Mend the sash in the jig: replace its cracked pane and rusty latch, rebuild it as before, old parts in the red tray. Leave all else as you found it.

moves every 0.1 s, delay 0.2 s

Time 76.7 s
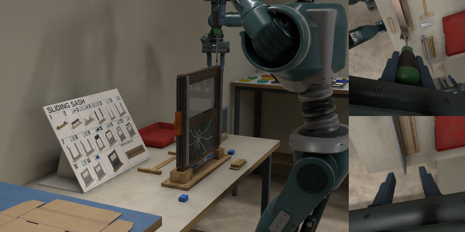C511 R546557769500600500411500545044e617503747 L541506692500600500448500585029e533461618

hold
hold
L500488500
L499473498500504500500
L495473490500522500500e500494493
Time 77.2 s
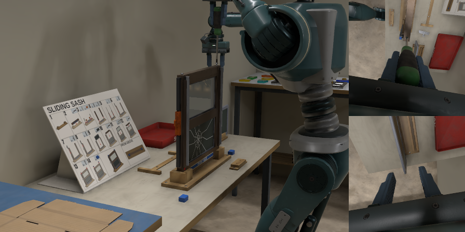C511 R546558769500600500411500545044e617503747 L542506692500600500417500556029e534460617

L491486481499541500500e487494484
L487496476499552500500e476497479
L486500475499556499500e472501478
L487501475499558499500e472505479
L487501475499558500500e472507480
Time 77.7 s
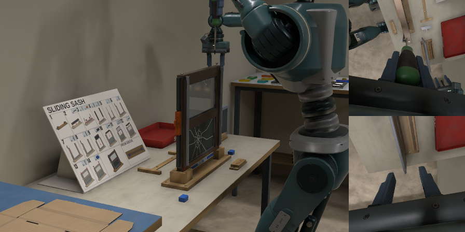C511 R546557769500600500411500545044e617503747 L538497685500600500454500589029e530458612

L487501475499558500500e473509480
L487501475499558500500e474511481
L487501475499558500500e476513482
L487501475499558500500e479511481
L487501475498557499500e484506479
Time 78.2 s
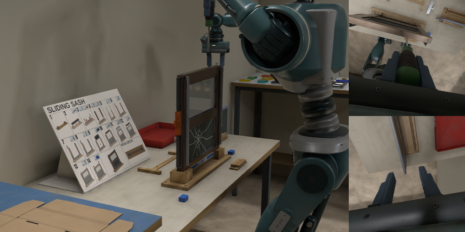C511 R545558769500600500411500545044e617503747 L531498672500600501554499584029e515462601

L487500475499557499500e488502477
L487500475499558500500e489501475
L487500475499558500500e490502475
L487501475499558500500e491502475
L486501475499558499500e492503474
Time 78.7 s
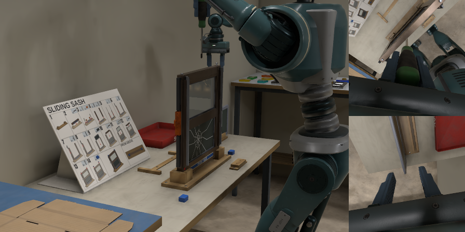C511 R546558769500600500411500545044e617503747 L525498660501600500600499506029e507465589

L487500475499558499500e494502474
L487500475500558500500e496501473
L487500475500558500500e497501473
L487500474499558500500e496503474
L487501474499558500500e497504475
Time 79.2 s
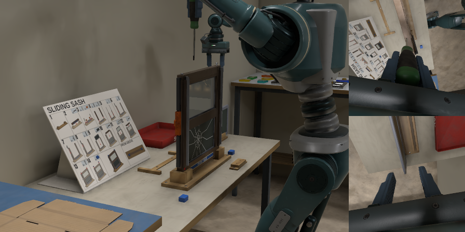C511 R546558769500600500411500545044e617503747 L517498645500600500546500411029e503466575

L487501475500558499500e499503474
L487500476500556499500e501502475
L488500478500552500500e499504479
L491500483500541500500e497507486
L494500489499528500500e496508492
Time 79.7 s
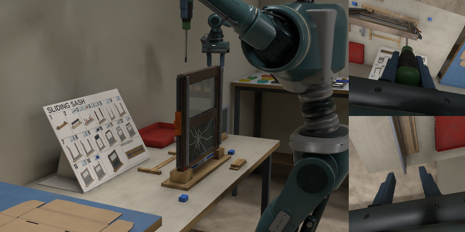C511 R546558769500600500411500545044e617503747 L510499632501600500447501415029e502468561

L497500495499514500500e498505497
L499500498
L500499499500501500500
L500499500
hold
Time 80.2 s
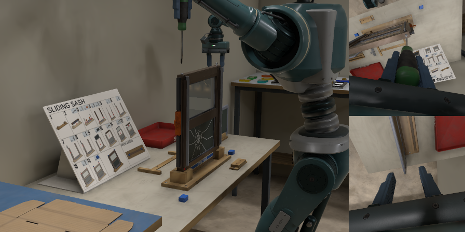C511 R546558769500600500411500545044e617503747 L507499627500600500416500446029e501471557

L500502501
L501509501
L502517501
L501519501
L501516501
